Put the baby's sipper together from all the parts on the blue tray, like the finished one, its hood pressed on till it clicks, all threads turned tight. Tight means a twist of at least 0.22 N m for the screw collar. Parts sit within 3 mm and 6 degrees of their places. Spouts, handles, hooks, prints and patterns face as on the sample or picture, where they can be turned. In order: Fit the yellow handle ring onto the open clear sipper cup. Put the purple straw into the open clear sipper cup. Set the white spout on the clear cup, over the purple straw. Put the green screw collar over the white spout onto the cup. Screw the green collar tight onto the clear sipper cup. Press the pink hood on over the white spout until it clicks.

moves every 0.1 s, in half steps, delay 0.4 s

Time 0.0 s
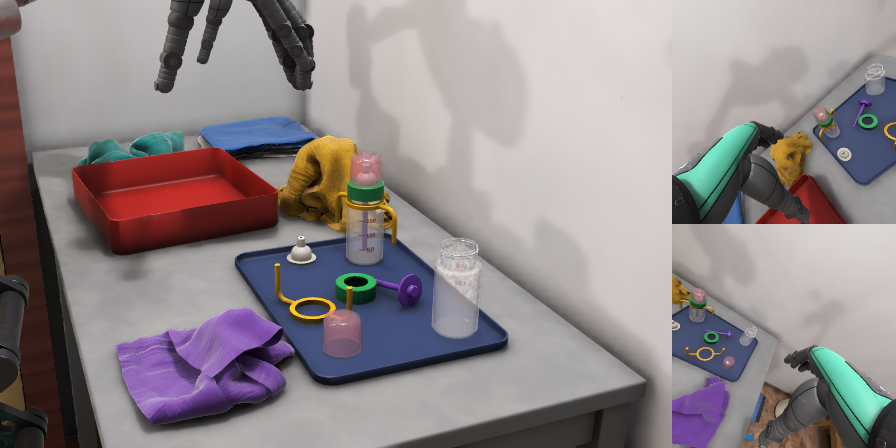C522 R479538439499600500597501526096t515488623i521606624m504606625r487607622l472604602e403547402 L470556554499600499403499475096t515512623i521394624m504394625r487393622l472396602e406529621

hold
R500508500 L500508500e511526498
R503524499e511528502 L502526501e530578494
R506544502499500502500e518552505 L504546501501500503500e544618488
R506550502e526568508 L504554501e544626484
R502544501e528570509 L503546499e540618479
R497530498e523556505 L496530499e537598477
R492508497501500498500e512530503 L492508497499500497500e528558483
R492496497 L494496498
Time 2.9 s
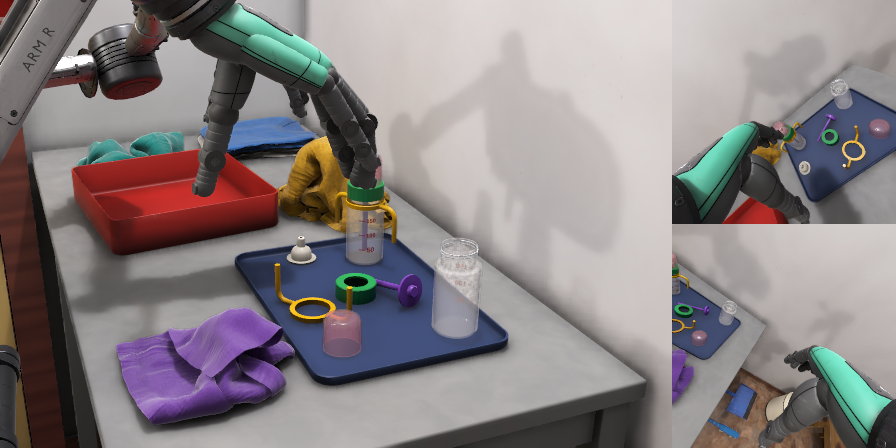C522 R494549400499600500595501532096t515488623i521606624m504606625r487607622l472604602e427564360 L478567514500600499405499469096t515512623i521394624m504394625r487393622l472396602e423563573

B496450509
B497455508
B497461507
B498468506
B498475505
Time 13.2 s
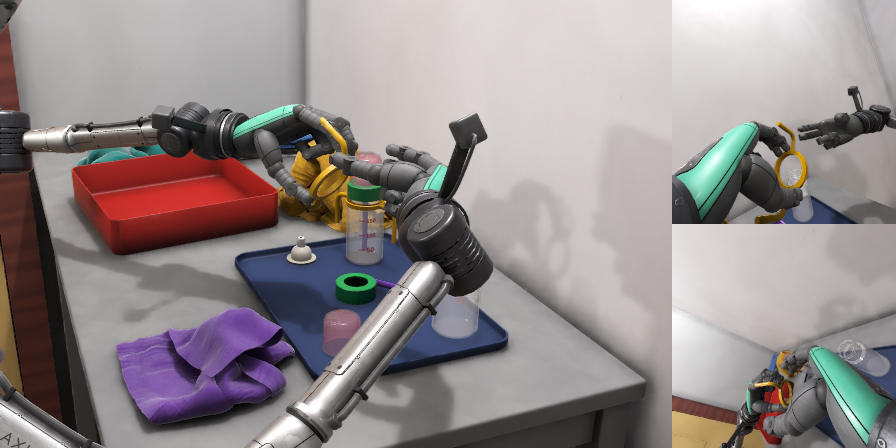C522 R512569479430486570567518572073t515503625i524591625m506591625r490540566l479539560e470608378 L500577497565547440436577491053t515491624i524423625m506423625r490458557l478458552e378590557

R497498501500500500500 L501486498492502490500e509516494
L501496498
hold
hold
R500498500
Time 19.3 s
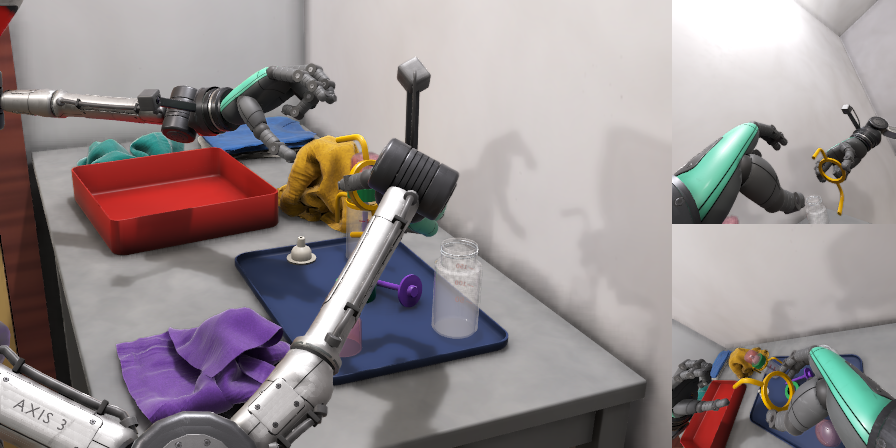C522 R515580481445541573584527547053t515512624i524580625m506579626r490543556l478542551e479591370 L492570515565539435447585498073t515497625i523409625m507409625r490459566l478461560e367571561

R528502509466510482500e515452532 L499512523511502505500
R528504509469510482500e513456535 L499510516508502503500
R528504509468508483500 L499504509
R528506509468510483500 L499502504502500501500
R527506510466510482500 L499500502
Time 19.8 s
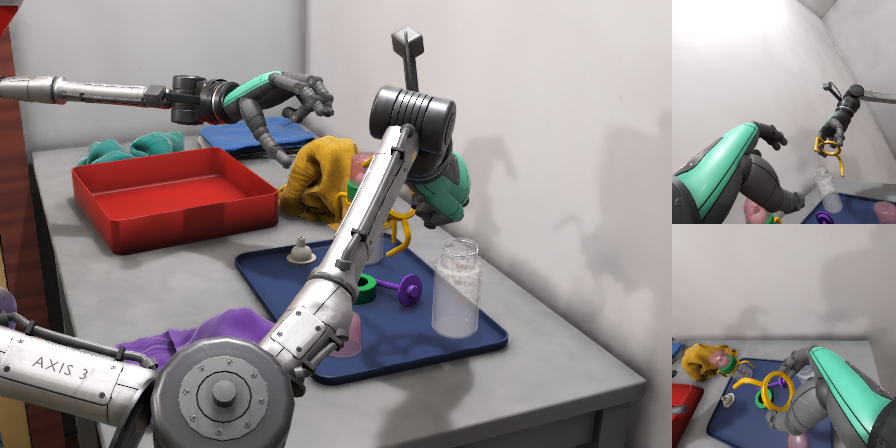C522 R523582482459568561591526532053t515512624i524580625m506579626r490543556l478542551e483580378 L491576525561552440443581512073t515497625i523409625m507409625r490459566l478461560e367568561

R527506510466510482500
R527506510468508483500
R525510509468508483500
R525512509468510483500
R525516509468510483500
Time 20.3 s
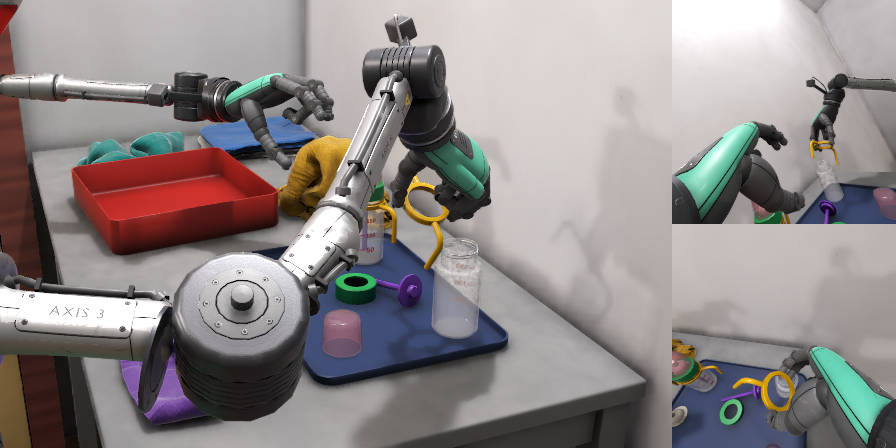C522 R531585484475588540597519517053t515512624i524580625m506579626r490543556l478542551e485570389 L491578527559555441442580515073t515497625i523409625m507409625r490459566l478461560e367568561

R521518509466508482500
R514522507471508483500
R508528506479506488500
R503526502488504492500
R500520500
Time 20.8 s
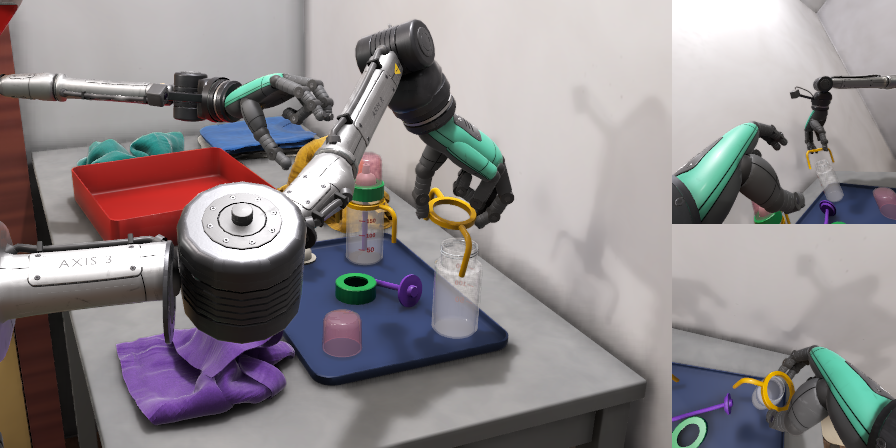C522 R539588485491599513600508505053t515512624i524580625m506579626r490543556l478542551e483563404 L491578527559555441442580515073t515497625i523409625m507409625r490459566l478461560e367568561

R500510500498500499500
hold
hold
hold
R498498499
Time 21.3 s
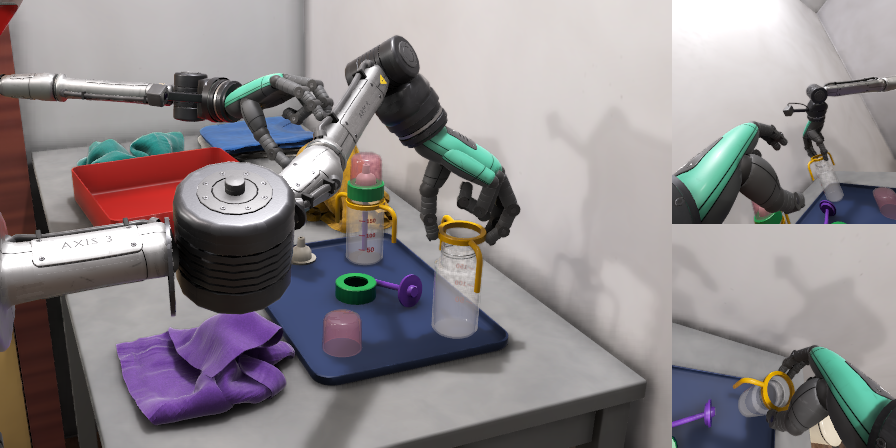C522 R541594485499600500600501501053t515512624i524580625m506579626r490543556l478542551e482563408 L491578527559555441442580515073t515497625i523409625m507409625r490459566l478461560e367568561

hold
hold
hold
R497512501497502498500
R497524501494504498500
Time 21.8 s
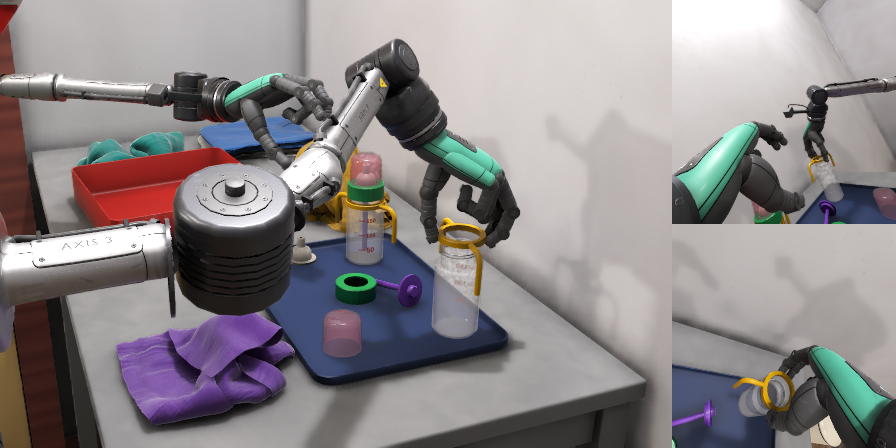C522 R541594485499600500600501501053t515512624i524580625m506579626r490543556l478542551e482563408 L491578527559555441442580515073t515497625i523409625m507409625r490459566l478461560e367568561

R497534501
R497534501498502499500e501508498
R498526499
R500512500
hold
hold
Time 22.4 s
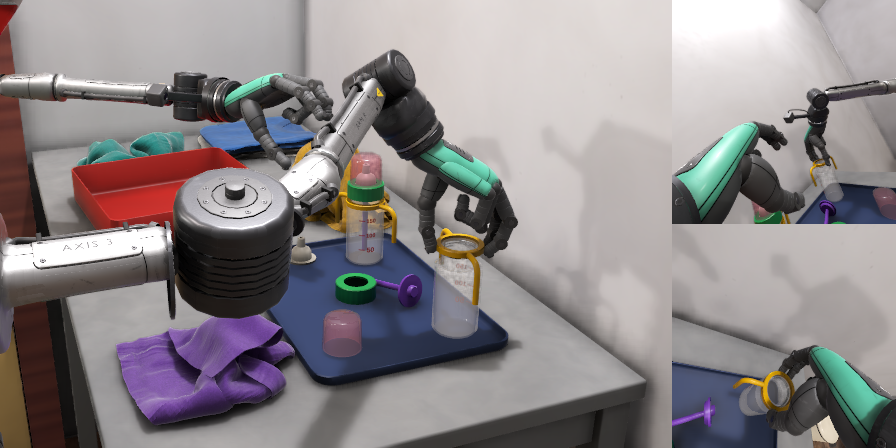C522 R540600485500600497600500499053t515512624i524580625m506579626r490543556l478542551e482565409 L491578527559554441442580515073t515497625i523409625m507409625r490459566l478461560e367568561

Rt499509500
hold
hold
hold
hold
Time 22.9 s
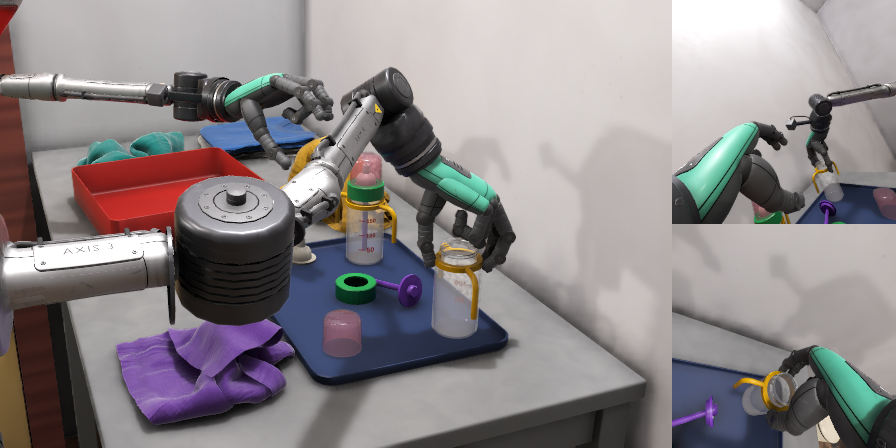C522 R540602485500600497600500499053t515512624i524580625m506579626r490543556l478542551e482566409 L491578527559554441442580515073t515497625i523409625m507409625r490459566l478461560e367568561

R498498499t502509499
hold
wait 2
Rt500504500i500498500m500498499 L511506491509502501500t500495500i500505500m500506500
R500498500500498500500t499500500i500499500m500499500 L525514481518502505500t500489500i500511500m500511500
Rt500499500i500501500m500501500 L539522471526504508500t500489500i500512500m500512500
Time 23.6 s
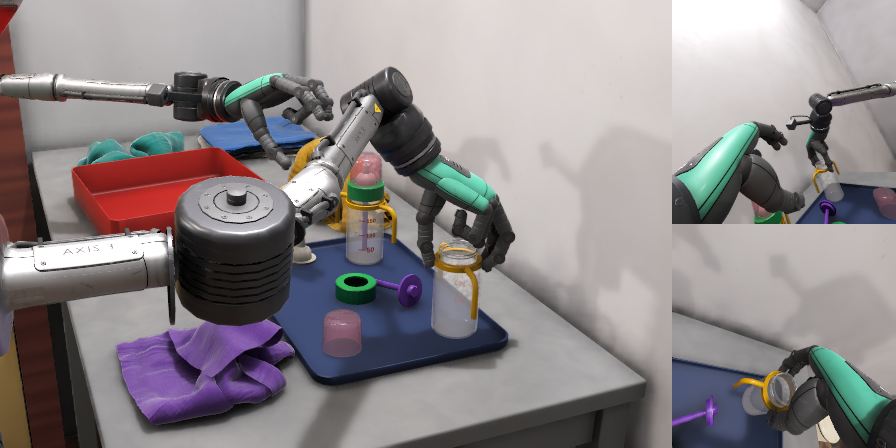C522 R540602485500600497600500499053t515512624i524580625m506579626r490543556l478542551e482566408 L491578527559555441442580515073t515497625i523409625m507409625r490459566l478461560e367568561

R501500498t500499500i500502500m500502500 L545528465532504509500t500489500i500512500m500512500
Rt500498500i500503500m500503500 L547530462536506512500t500490500i500512500m500512500
R498496499t500497500i500503500m500503500 L549530463537504510500t500491500i500512500m500512500
R498474499t500495500i500506500m500507500r500499504l501498502 L550532461537504510500t500490500i500505500m500505500
R498452499502498501500l501497503 L551532459536506512500t500491500i500506500m500505500
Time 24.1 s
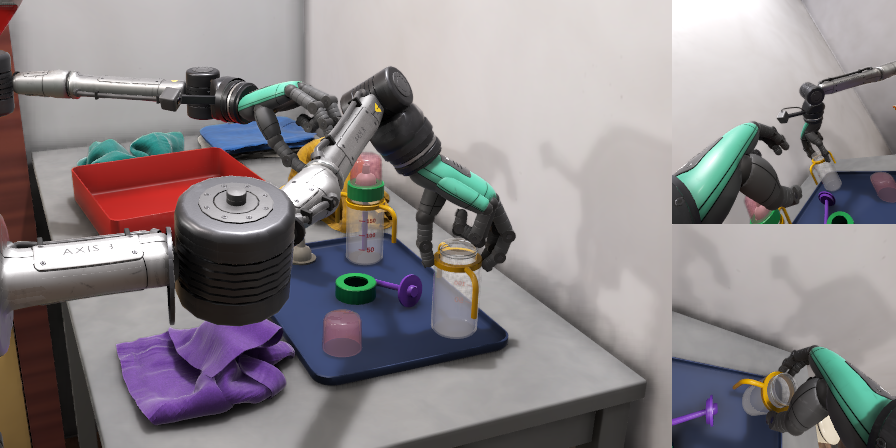C522 R540602485500600497600500500056t515510624i524582625m506581625r490543556l478542551e482566408 L498583522555567449439573530048t515485625i523423626m507423625r490459566l478461560e375567561

R496440499508490506500r500497504l500498505 L550532461537506513500t500498499i500503499m500503499l501500499
R491440499517480511500r500499505 L548534460538504511500t500499500i500502500m500502500l501500500
R489440498521476512500r500499505l501500503 L548534460537504510500t500498500i500501500m500501500
R486442500523474513500r500500504l501500502 L548536460537506510500t500493499i500503500m500502500r500500498l500500499
R483444501523474513500l501500502 L546540463537506510500t500499500i501500500m500501500r500501500l500501500
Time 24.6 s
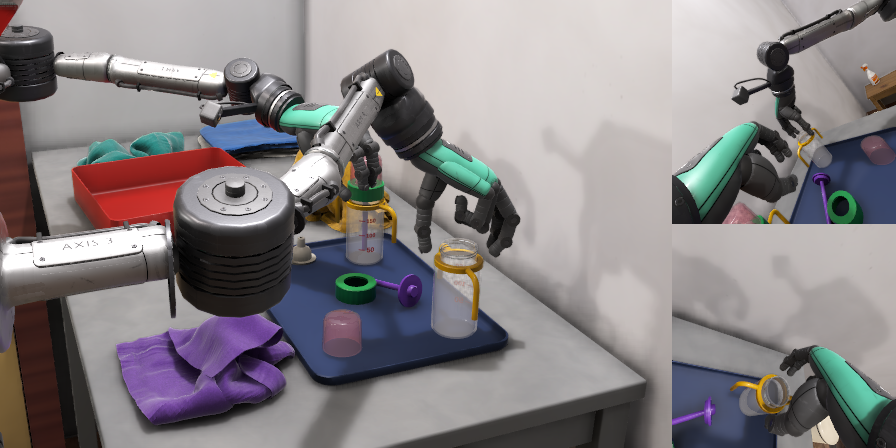C522 R540594486499600499600501502068t514505624i524588625m506588625r490541560l479539554e482563408 L511593513544585471434552554022t515472624i523435625m507435625r490459566l479461560e393557558

R481444499523472513500 L541542467535504509500t499500500
R481444499523472513500r500500501l500500502 L529544474531504508500t500501500i500499500r500500501l500500501
R481444499523474513500l500500501e503492481 L518542483523502505500
R483452501519478510500e503492485 L507530493512502503500
R486460503516482508500e501494491 L501516498
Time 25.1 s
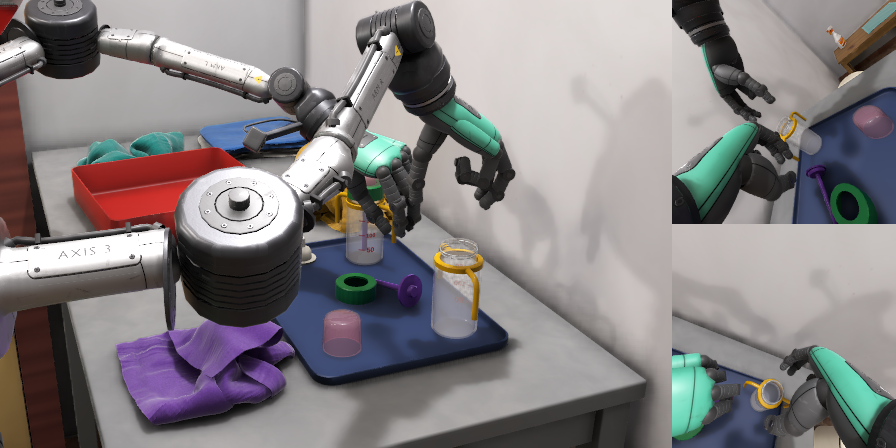C522 R536581486487598515597509524069t514505624i524588625m506588625r490540565l479539558e484562401 L522602505536593496434528569018t515469624i524437625m507436625r490460565l479461559e409548549

R491478503510488507500
R494488501
hold
hold
R500498500
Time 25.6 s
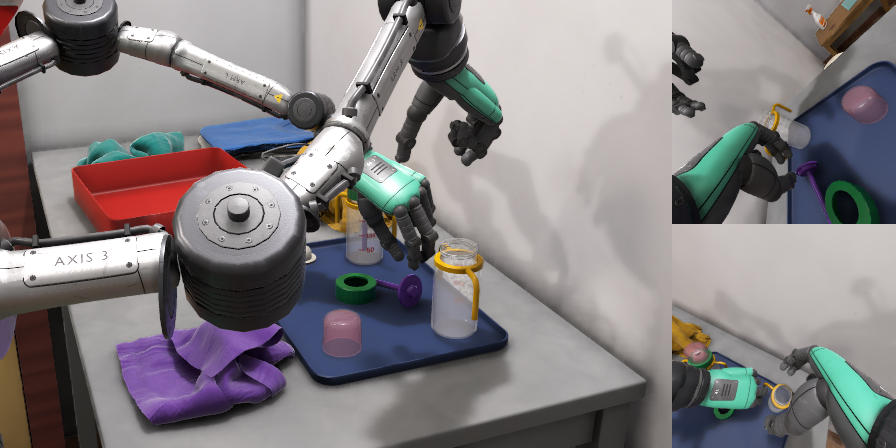C522 R531568487473592528588512546069t514505624i524588625m506588625r490540566l479539559e484560396 L525611503532594509434516574018t515470624i524436625m507436625r490460566l479461560e418544541

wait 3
L500526500500498500500m500501500
L500548500t500495499i500503499m500503499r500500498l500500498
L501544498t500500501i500501500m500501500r500501500l500500499
L501520498t500496499i500502499m500502499r500500499
L498506499t500501501i500500501m500500501r500500501l501500501
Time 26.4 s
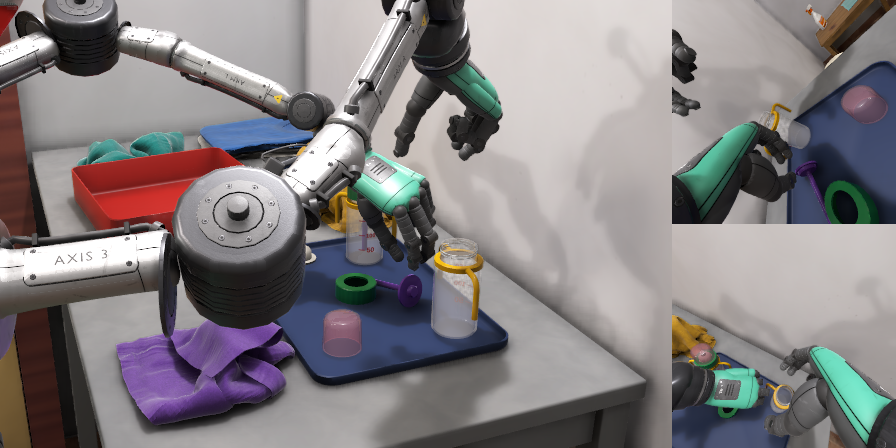C522 R531568487472592528588513546069t514505624i524588625m506588625r490540566l479539559e484560396 L525611503532594509434516574018t515470624i524436625m507436625r490460566l479461560e418545541

Lt500498499i499500500m500501500l501500500
Lt500495499i500502500m500502499r500499498l501500498
Lt500501500i500501500m500499500r500500501l500500501
Lm500499501r500500501l500500501
hold
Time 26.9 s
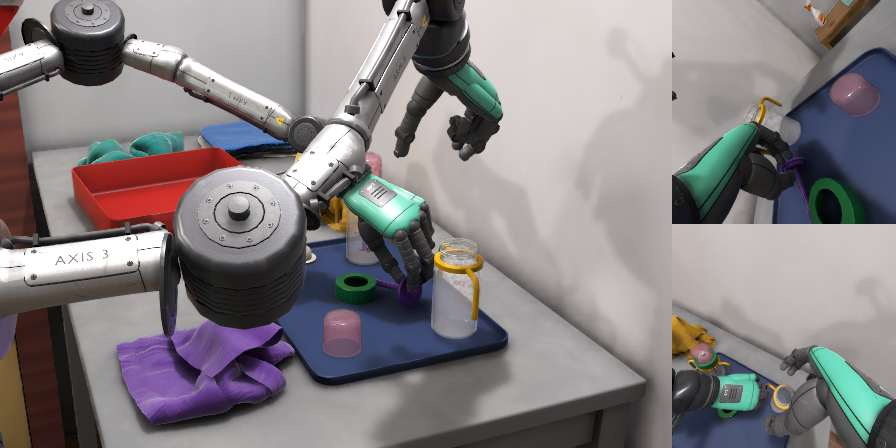C522 R531568487472592528588513546069t514505624i524588625m506588625r490540566l479539559e484560396 L525618503532594509434516573014t515467624i524438625m507438625r490460565l479461559e420548541

hold
hold
Rt501502500i500496500m500497500 Lt500498500i500502500m500504499
Rt501505500i500494500m500495500 Lt500496500i500505500m500506499
Rm500495500 Lm500505500
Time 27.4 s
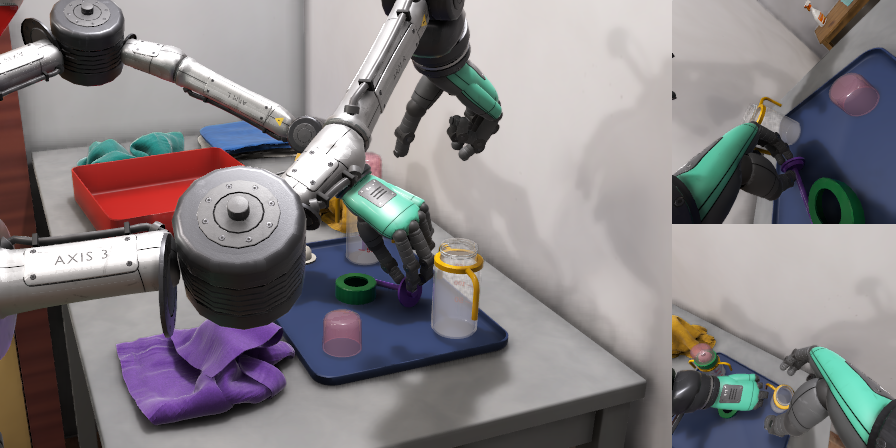C522 R531568487472592528588513546069t514505624i524588625m506588625r490540566l479539559e484560396 L525618503532594509434516573014t515468624i523439625m507438626r490460566l479461560e420548541

Rt500501500i500499500m501500500 Lt500497500i500505500m500504500
Rt500504500i499497500m500498500r500500499 Lt500501500i500501500m500505500
Rt500502500i499500500m500499500r501500500 Lt500498499i500501499m499501499
Rt500503500i500498500m500498500r500500499 Lt501493498i499503499m499502499r500500498l500500498
Rt499500500i500501500r500500501 Lt501488496i499505498m499503497r500500497
R499500502502498501500 L500496500498500499500t501489497m500504498r500500497l501500497
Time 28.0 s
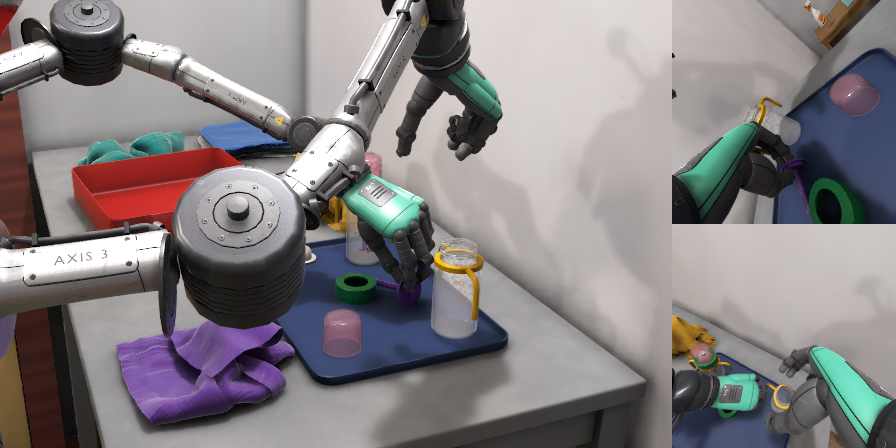C522 R531568487472592528588513546059t515509624i524583625m507584625r490540566l479539559e484560396 L525618503532594509434516573007t515466624i524444626m507445626r490460566l479461560e420548541

R496500507504496501500i500501500 L500480500498500496500i499506498r500500497
R493500514506492502500 L497464501494500494500m500505498r500500497l501499497
R490500522507490500500 L494454501487498487500r500500497
R487504527509488501500t501500500 L491456503482496481500r500500497l500500498
R485506531512486501500 L487456506478496476500i499505498r500499497l500500498
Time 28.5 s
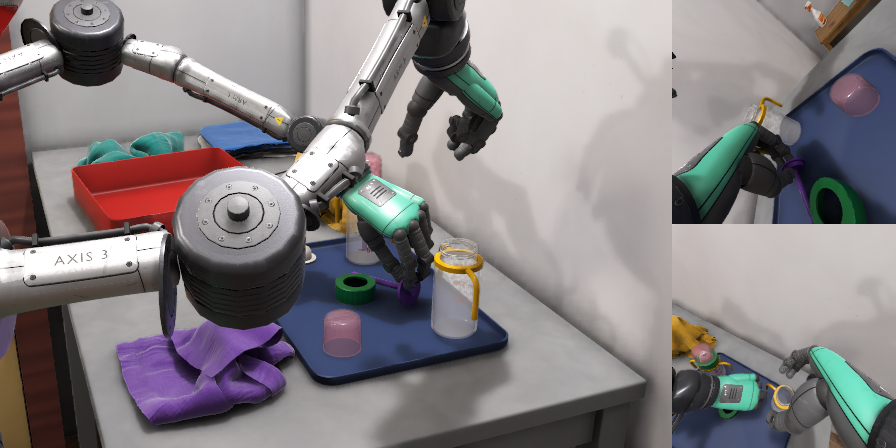C522 R531568487472592528587513547056t515511624i523582625m507582625r490540566l479539559e484560396 L525618503532594508434516573004t515463624i524444625m506445625r490460563l479461557e419548541

R486510529512484501500 L485454504476496475500
R486514524509486501500 L485456504474496473500r500499498l500499498
R488518518507490500500 L485456504474496473500
R489518512506492502500 L484458506476496475500
R493514507504494501500 L485456504476498475500t500491497r499499499l500499499
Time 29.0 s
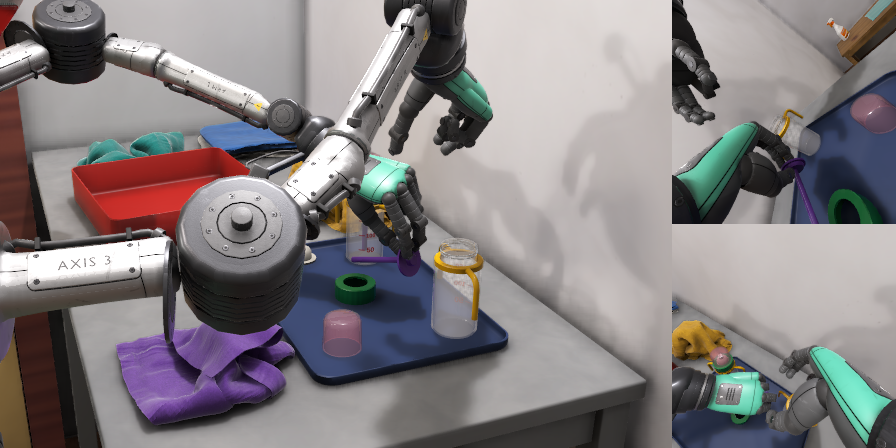C522 R527570495467589533581508558056t515511624i523582625m507582625r490540566l479539559e484564399 L523605503549587495437539566004t515463624i523444625m506445625r490459558l479460553e409551549

R495508504 L484456502476498475500
R498506503 L483458503476496475500
L483458503476496475500
L485460504476496475500
L488466504479496477500
